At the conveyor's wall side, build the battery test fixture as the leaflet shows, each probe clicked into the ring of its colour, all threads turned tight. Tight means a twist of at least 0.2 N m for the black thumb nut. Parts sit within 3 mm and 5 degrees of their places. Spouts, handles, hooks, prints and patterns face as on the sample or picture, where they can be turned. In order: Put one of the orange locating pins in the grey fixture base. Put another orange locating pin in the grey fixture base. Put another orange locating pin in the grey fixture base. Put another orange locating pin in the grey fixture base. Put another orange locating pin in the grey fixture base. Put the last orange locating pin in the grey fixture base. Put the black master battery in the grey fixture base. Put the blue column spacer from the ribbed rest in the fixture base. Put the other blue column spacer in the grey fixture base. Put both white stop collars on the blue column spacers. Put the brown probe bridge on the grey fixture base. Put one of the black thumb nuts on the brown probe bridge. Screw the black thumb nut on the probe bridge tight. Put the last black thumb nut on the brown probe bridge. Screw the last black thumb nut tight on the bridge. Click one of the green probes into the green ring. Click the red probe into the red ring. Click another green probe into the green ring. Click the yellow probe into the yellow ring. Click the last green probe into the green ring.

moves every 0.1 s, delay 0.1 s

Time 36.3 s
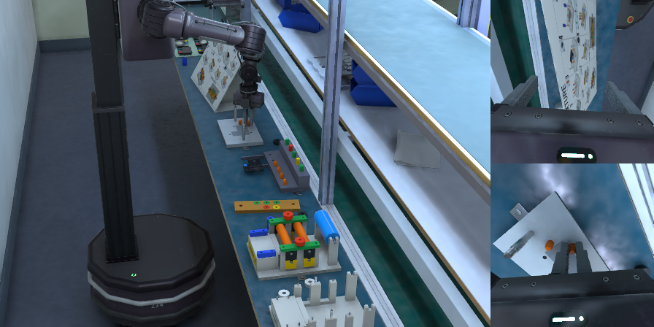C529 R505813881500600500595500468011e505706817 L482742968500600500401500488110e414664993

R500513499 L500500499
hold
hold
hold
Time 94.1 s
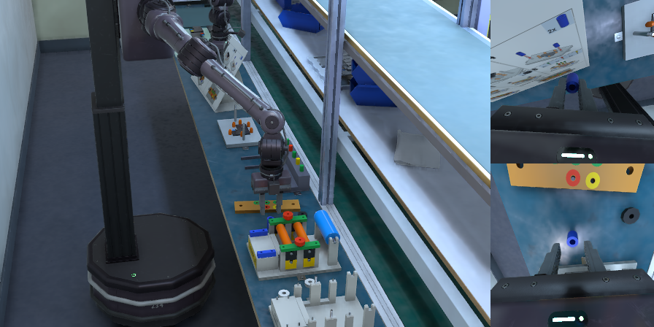C529 R522805712500600500598500520038e467693745 L478777931500600500485500401019e438685991

L518505449e555500463
L518508449e550507459
L517512449e545511456
L517513450e539510455
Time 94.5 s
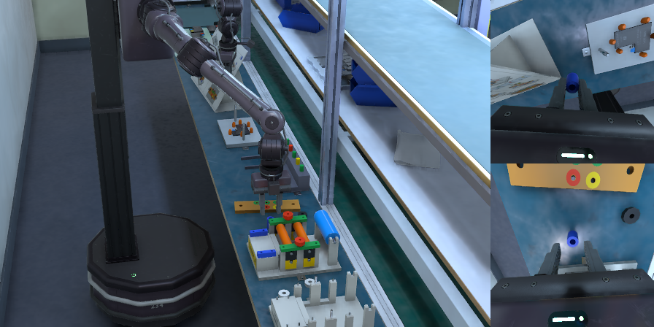C529 R522805712500600500598500520038e467693745 L486781908499600500486500401019e462684975

L514515460e528512461
L508517474
L503512487
L500505497
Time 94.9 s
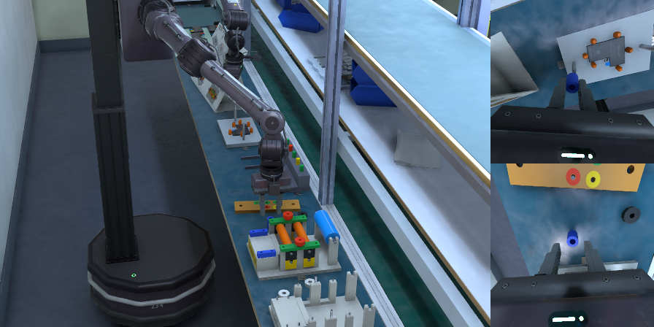C529 R522805712500600500598500520038e466693744 L492788892499600500485500401019e475689959

hold
hold
hold
hold
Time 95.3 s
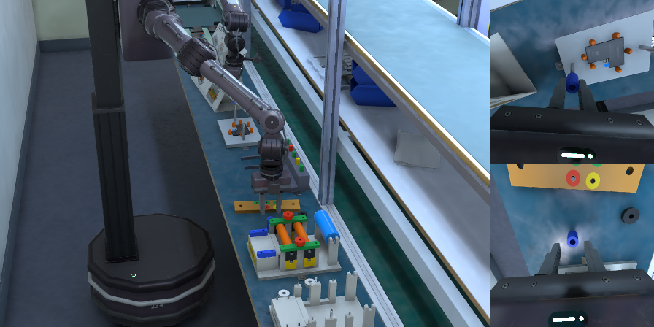C529 R522805712500600500598500520038e466693744 L492788892500600500485500401019e475690958

hold
L500499502
hold
hold
hold
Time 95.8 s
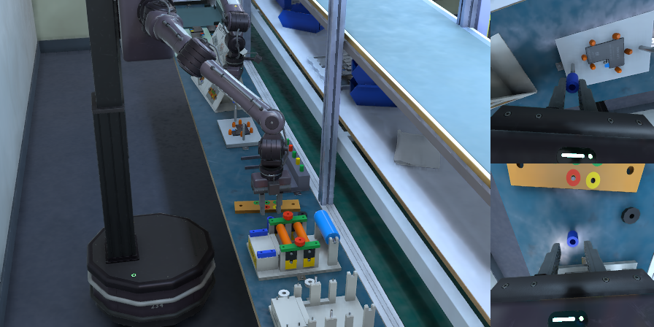C529 R522805712500600500598500520038e466693744 L492788892500600500485500401019e475690958

L498502500
L498505500
L498507501
L499508501
